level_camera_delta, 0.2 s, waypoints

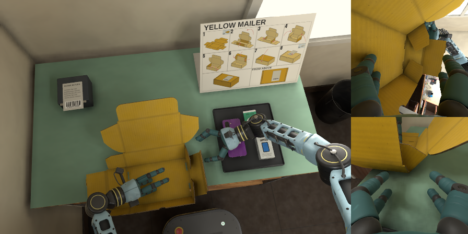R 126 1066 232, -88 37 -32, -34 0 94, 70, tips 18 -43 131, 19 43 131, -19 43 131, -19 -43 131. L -51 1030 109, 83 40 39, 36 -92 16, 112, tips 18 66 131, 19 -66 131, -19 -65 132, -19 66 131. Base. Camera 1104, 1 95 32, 100 -1 0

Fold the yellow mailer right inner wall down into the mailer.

R460500500500491499500t500500500i500500501m500501500r500500500 L502513500500500498500t500500500i500471481m500469479r500500500 B500500500
